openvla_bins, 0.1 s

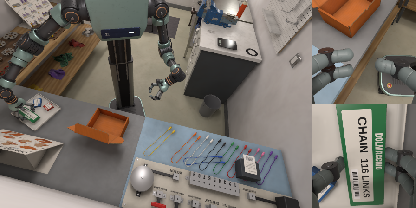R -883 70 1082, -2 60 80, -50 69 -52, 50, tips 0 -33 145, 12 34 146, -12 34 146. L -40 -62 1059, -77 52 36, -28 -79 54, 26, tips 0 22 129, 12 -21 131, -12 -21 131. Base. Camera 1914, 10 -55 -83

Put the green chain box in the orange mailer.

145 130 120 129 126 126 70 128 128 128 128 128 128 128 128 128 128 128 128 128 128 128 53 128 128 128 128 128 128 128 128 128 128 128 128
